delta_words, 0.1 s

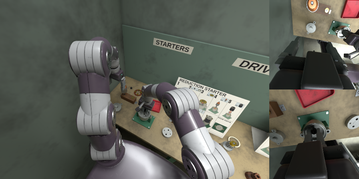R 76 686 396, 0 100 1, 87 1 -50, 19. L -116 514 485, 0 100 0, 88 0 -48, 94. Base. Camera 794, 0 75 66, 100 0 0

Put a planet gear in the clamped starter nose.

R down 13 tipaway 0 close 19 L right 0 B500500500
